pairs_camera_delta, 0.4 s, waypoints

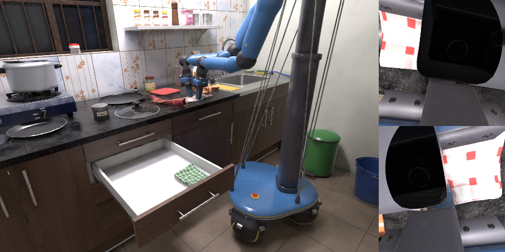R 8 -205 1494, 17 96 23, -73 28 -62, 4. L 59 -187 1446, -10 86 50, 73 -28 62, 2. Base. Camera 1182, -4 -93 -37

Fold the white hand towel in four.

R: position x=+1 y=+0 z=+0 rotation rx=-0.1 ry=+0.1 rz=-0.2 grip=+1 | L: position x=+0 y=-1 z=+0 rotation rx=-0.2 ry=+0.1 rz=-0.1 grip=-1 | base forward=+0 left=+0 turn_left=+0.0
